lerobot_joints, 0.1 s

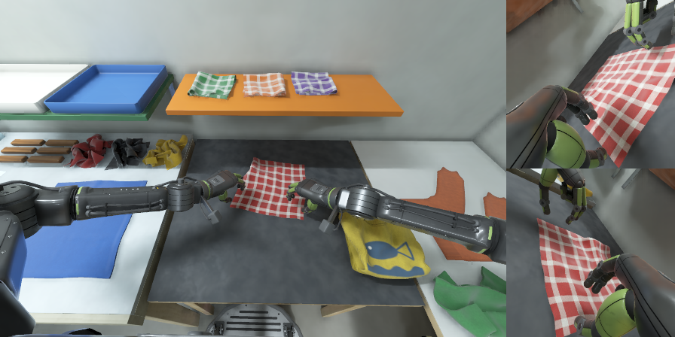R joints 55 60 -87 116 33 -27 36, 443 -140 46, 18 16 -97, 70 67 24, 40, tips 15 19 124, 23 74 125, 6 74 125, -9 41 66, -21 39 60. L joints 67 46 -102 109 7 -27 69, 482 72 43, 25 -22 -94, -71 63 -33, 40, tips 15 -19 124, 24 -74 125, 6 -74 125, -10 -40 67, -21 -39 60. Torso joints 464. Base. Camera 101 1 610, 66 1 -75, 2 -100 0
{"right_j1.pos": 55.0, "right_j2.pos": 59.7, "right_j3.pos": -86.5, "right_j4.pos": 115.6, "right_j5.pos": 33.1, "right_j6.pos": -27.2, "right_j7.pos": 35.9, "right_grip.pos": 42, "right_thumb_x.pos": 14.8, "right_thumb_y.pos": 18.8, "right_thumb_z.pos": 123.9, "right_index_x.pos": 23.4, "right_index_y.pos": 74.4, "right_index_z.pos": 124.9, "right_middle_x.pos": 6.4, "right_middle_y.pos": 73.7, "right_middle_z.pos": 124.8, "right_ring_x.pos": -9.5, "right_ring_y.pos": 40.6, "right_ring_z.pos": 66.2, "right_little_x.pos": -21.2, "right_little_y.pos": 39.4, "right_little_z.pos": 60.1, "left_j1.pos": 66.6, "left_j2.pos": 46.5, "left_j3.pos": -101.7, "left_j4.pos": 108.6, "left_j5.pos": 7.3, "left_j6.pos": -27.4, "left_j7.pos": 69.1, "left_grip.pos": 42, "left_thumb_x.pos": 14.6, "left_thumb_y.pos": -18.9, "left_thumb_z.pos": 124.3, "left_index_x.pos": 23.6, "left_index_y.pos": -74.3, "left_index_z.pos": 125.4, "left_middle_x.pos": 6.4, "left_middle_y.pos": -74.2, "left_middle_z.pos": 125.5, "left_ring_x.pos": -10.0, "left_ring_y.pos": -40.3, "left_ring_z.pos": 66.6, "left_little_x.pos": -21.2, "left_little_y.pos": -39.1, "left_little_z.pos": 59.7, "t1.pos": 464.1, "forward.pos": 0.0, "left.pos": 0.0, "turn_left.pos": 0.0}

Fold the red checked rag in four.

{"right_j1.pos": 54.6, "right_j2.pos": 59.4, "right_j3.pos": -86.4, "right_j4.pos": 115.4, "right_j5.pos": 32.7, "right_j6.pos": -27.2, "right_j7.pos": 36.0, "right_grip.pos": 42, "right_thumb_x.pos": 15.3, "right_thumb_y.pos": 18.5, "right_thumb_z.pos": 124.0, "right_index_x.pos": 23.3, "right_index_y.pos": 74.4, "right_index_z.pos": 124.9, "right_middle_x.pos": 6.4, "right_middle_y.pos": 73.9, "right_middle_z.pos": 124.9, "right_ring_x.pos": -9.5, "right_ring_y.pos": 40.7, "right_ring_z.pos": 65.6, "right_little_x.pos": -21.6, "right_little_y.pos": 39.4, "right_little_z.pos": 59.8, "left_j1.pos": 66.3, "left_j2.pos": 46.1, "left_j3.pos": -101.6, "left_j4.pos": 108.4, "left_j5.pos": 7.1, "left_j6.pos": -27.6, "left_j7.pos": 69.1, "left_grip.pos": 42, "left_thumb_x.pos": 14.7, "left_thumb_y.pos": -18.9, "left_thumb_z.pos": 124.3, "left_index_x.pos": 23.6, "left_index_y.pos": -74.6, "left_index_z.pos": 125.4, "left_middle_x.pos": 6.4, "left_middle_y.pos": -74.2, "left_middle_z.pos": 125.4, "left_ring_x.pos": -10.1, "left_ring_y.pos": -40.4, "left_ring_z.pos": 65.7, "left_little_x.pos": -20.9, "left_little_y.pos": -39.0, "left_little_z.pos": 59.8, "t1.pos": 464.1, "forward.pos": 0.0, "left.pos": 0.1, "turn_left.pos": 0.0}
